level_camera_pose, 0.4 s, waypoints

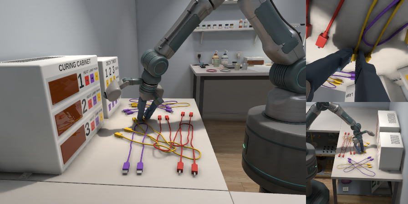R -56 297 750, -24 92 30, -91 -10 -40, 12. Base. Camera 314, -1 30 96, 100 3 0
R486574438476592530409490460012 B500500500

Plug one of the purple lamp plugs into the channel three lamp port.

R486569438477593530409490461000 B501501500
